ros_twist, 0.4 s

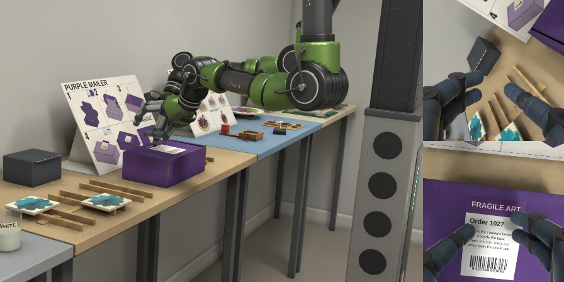R 585 -75 112, 24 0 -97, 20 -98 5, 40, tips 0 -30 146, 12 27 147, -12 28 147. L 520 120 189, 88 6 -48, -41 -43 -81, 23, tips 0 21 145, 12 -20 146, -12 -20 147. Base. Camera -290 1416 491, 41 -88 -21, -90 -44 6

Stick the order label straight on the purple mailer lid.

right_twist: {linear: {x: -0.087, y: -0.001, z: -0.035}, angular: {x: 0.00, y: -0.18, z: 0.00}}
right_gripper: {position: 0.040}
right_thumb: {thumb_x: 0.000, thumb_y: 0.000, thumb_z: 0.000}
right_index: {index_x: 0.000, index_y: 0.000, index_z: 0.000}
right_middle: {middle_x: 0.000, middle_y: 0.000, middle_z: 0.000}
left_twist: {linear: {x: -0.001, y: 0.006, z: 0.004}, angular: {x: 0.00, y: 0.00, z: 0.00}}
left_gripper: {position: 0.024}
left_thumb: {thumb_x: 0.000, thumb_y: 0.000, thumb_z: 0.000}
left_index: {index_x: 0.000, index_y: 0.000, index_z: 0.000}
left_middle: {middle_x: 0.000, middle_y: 0.000, middle_z: 0.000}
cmd_vel: {linear: {x: 0.000, y: 0.000}, angular: {z: 0.000}}
